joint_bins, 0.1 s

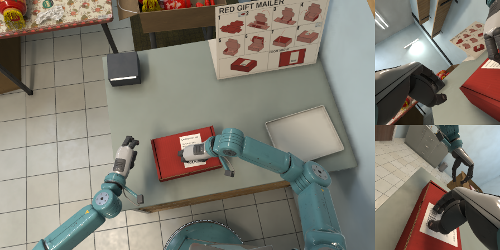R joints 54 24 -55 106 63 -74 -15, 441 -8 882, 1 1 -100, 21 98 1, 28, tips 14 26 124, 21 69 125, 4 69 125. L joints 41 63 -59 129 -5 -42 77, 506 185 926, 50 -25 -83, -81 22 -55, 21, tips 15 -29 124, 21 -65 125, 4 -64 125. Torso joints 284. Base. Camera 235 53 1952, 30 -6 -95, -18 -98 0

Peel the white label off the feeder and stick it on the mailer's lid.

130 126 128 121 130 129 124 79 128 128 128 128 128 128 128 128 128 128 128 128 127 128 128 128 56 128 128 128 128 128 128 128 128 128 128 128 128 128
